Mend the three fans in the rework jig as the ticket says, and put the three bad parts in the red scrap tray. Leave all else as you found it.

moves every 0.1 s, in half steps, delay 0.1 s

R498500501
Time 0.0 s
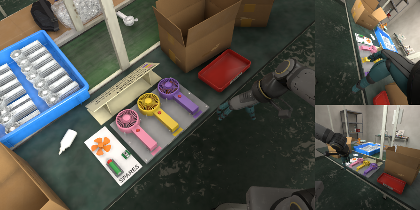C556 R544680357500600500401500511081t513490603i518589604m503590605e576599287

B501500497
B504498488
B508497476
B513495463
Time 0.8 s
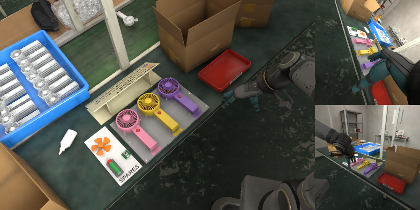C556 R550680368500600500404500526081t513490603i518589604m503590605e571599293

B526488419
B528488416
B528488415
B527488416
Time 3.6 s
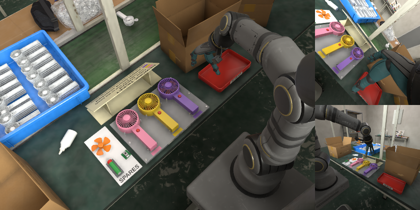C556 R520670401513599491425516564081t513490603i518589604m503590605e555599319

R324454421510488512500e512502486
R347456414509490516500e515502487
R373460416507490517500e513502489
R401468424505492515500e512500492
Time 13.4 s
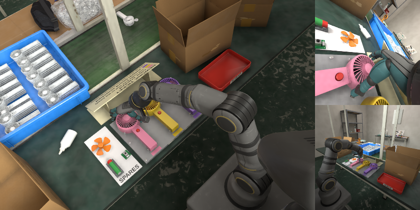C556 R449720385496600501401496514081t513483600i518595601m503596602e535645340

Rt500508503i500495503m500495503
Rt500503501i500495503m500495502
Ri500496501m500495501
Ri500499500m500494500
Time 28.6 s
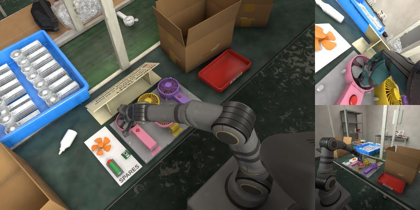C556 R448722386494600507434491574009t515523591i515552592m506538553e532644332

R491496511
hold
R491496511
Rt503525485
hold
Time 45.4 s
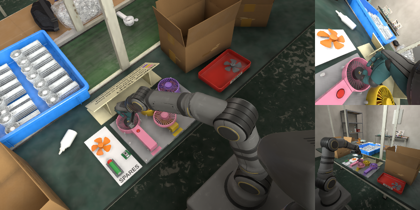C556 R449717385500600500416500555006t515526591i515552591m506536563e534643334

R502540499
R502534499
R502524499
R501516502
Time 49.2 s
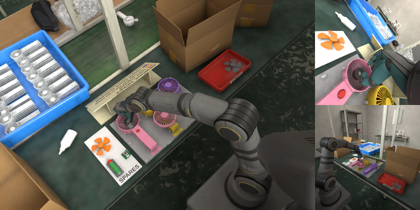C556 R447715383499600500418499557015t514520591i514559591m505536562e535643333

R425488436506528505500
R422500432506530505500
R430504438506530506500
R448514456504522505500
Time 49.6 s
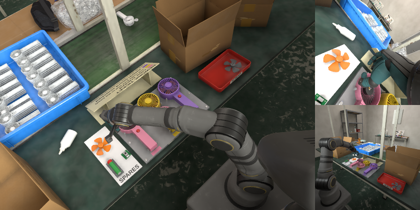C556 R434713373497600504428495570016t514519591i514560591m505536562e528645328

R468522472
R486520488
hold
R500502500
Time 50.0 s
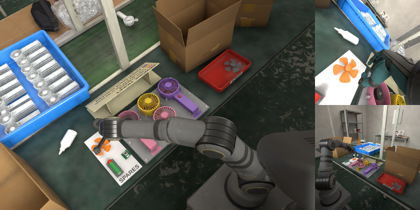C556 R429716368496600505434493575016t514519591i514560591m505536562e522648325

hold
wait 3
R489514491500506500500
R477530480500510500500
R468550472500512500500
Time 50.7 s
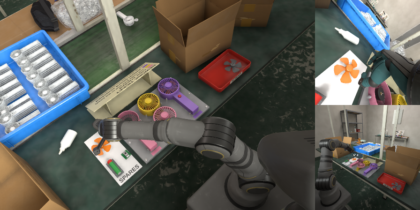C556 R428717367496600505435493576016t514519591i514560591m505536562e521648325

R472556477500512500500
R483552486
R494540494
R500522500
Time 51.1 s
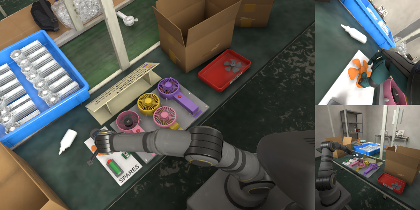C556 R423727363496600505440494580016t514519591i514560591m505536562e514653322

hold
R501502502
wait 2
Rt501505500i501495500
hold
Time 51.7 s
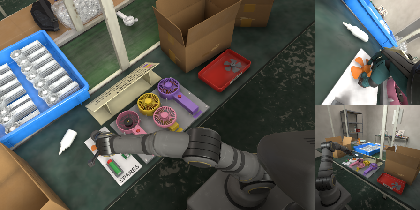C556 R423729363496600505440493580016t514519591i514560591m505536562e513654321

hold
Rt499498499i500495500
Ri500495500
Rt500501499i500498499
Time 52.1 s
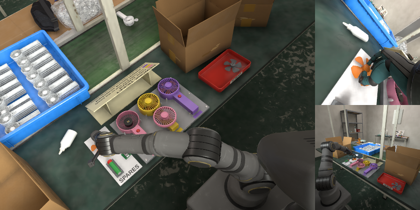C556 R423729363496600505440493580011t515522591i515555591m505536562e513654321

Rt501511496i501493496m500500498
Rt502518493i502488492m500500497
Rt502518492i503486492
Rt502519491i503484491m500500497
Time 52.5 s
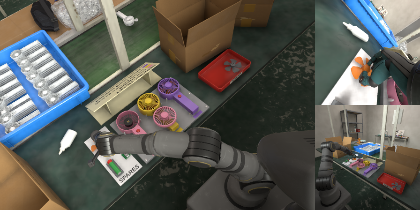C556 R423729363496600505440493580009t514523590i515553590m505536561e513654321

Rm500500497
Rt502517492i503484492
Rt502515493i501485492m500500497
hold
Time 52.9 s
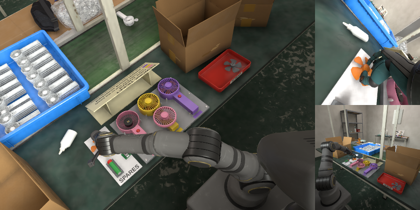C556 R423729363496600505440493580008t514524590i516553591m505536557e513654321

R501492502t503516492m500500497
R501478502
R503456503t505516492i494486491m500501498
R506432505
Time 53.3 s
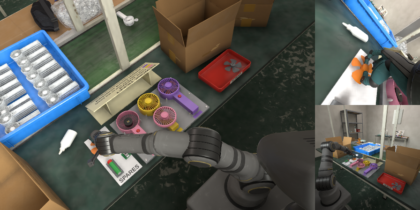C556 R423728363496600505440493580007t512525590i524551591m505536554e513654322

R522428518t506517491i495484490
R547444542i498483489m500501499
R573470565t505518490
R587486577
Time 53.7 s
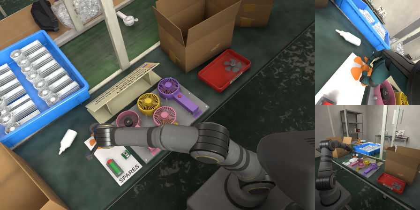C556 R426717365496600505440493580009t515524591i517553592m505537553e519650323

R590496579
R590500579
R576506568
R556514550
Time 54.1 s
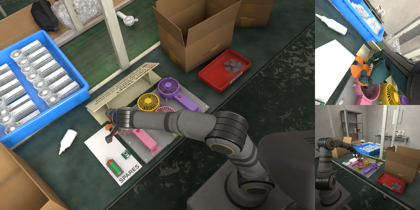C556 R441715379496600505440493579009t516524591i516553592m505538553e529644326

R532518528
R514514512
hold
hold
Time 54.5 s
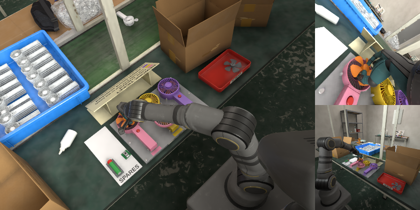C556 R449718385496600505440493580009t517524591i516553592m505538553e532643328

Rt501514493i502486492
Rt501509496i501490495m500500499
Rt501508497i500492496
hold
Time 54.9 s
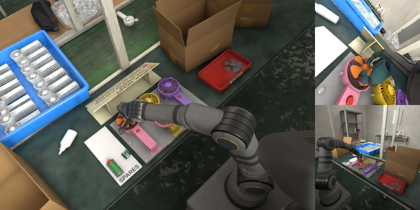C556 R449718385496600505440493580009t517524590i517553592m505538552e532643328

hold
R503510503t500510496i501490495m500500501
R506520505
R506524505
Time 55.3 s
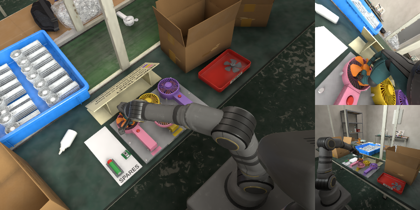C556 R449718385496600505440493580009t517524591i515553592m505538552e532643328

R503520503
R503516501
R503512501
R503510501
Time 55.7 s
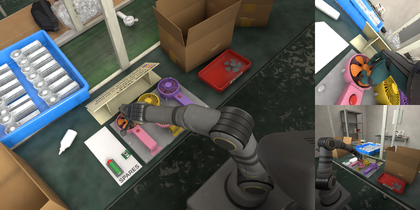C556 R450722386496600505440493580009t517524591i515553592m505538553e531644328

R501512502t500513494i503488493
Rt500515493i503485492
Rt500517492i503483490
Rt500519491i502481489
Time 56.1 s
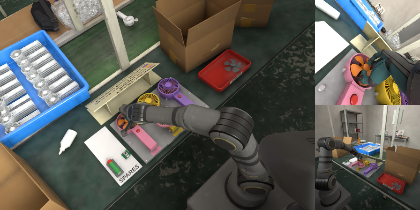C556 R450723386496600505440493580009t517524590i516553591m505538553e531644328

Rt501521489i503479487
Rt501522488i503479486
hold
R503512501
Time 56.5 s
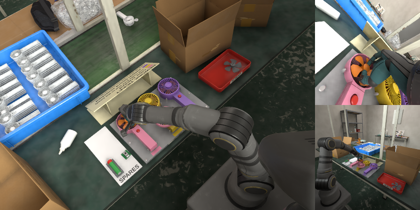C556 R450723385495600505440493580009t516524590i515553591m505538553e531644328

R503514501
hold
hold
R501516502
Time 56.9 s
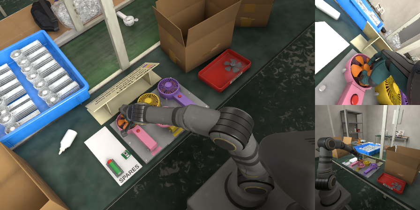C556 R450723385495600505440493579009t516524590i515554591m505538553e531644328

R501518502
R501518504
hold
hold
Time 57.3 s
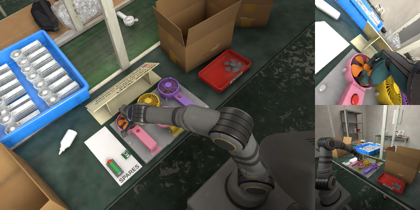C556 R450723385495600505440493579009t516524590i515554591m505538553e530644328

R501508502t501517492i504483491
R501502502t500506498i501493498
R503500501t500499500i500500501
Rt500498500i500501500
Rt500497500i500502500
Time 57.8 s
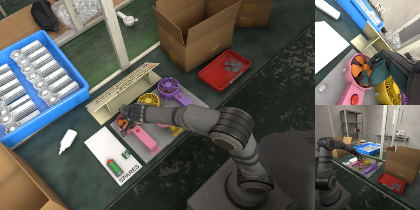C556 R450723385496600505440493580009t516524590i515553591m505538553e531644328

Rt500497500i500503500
R501500502t499495501i499506500m500500501
Rt498495500i499507500m500499505
Rt497495500i499507500
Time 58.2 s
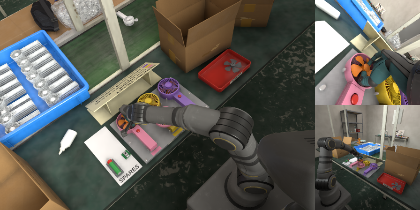C556 R450723385496600505440493580014t516520590i515557591m505538553e531644328

Ri499503501m500500505
R501496502t498498500i500500501m500500505
R501484502t498498500
R501466502i500498500m500499503
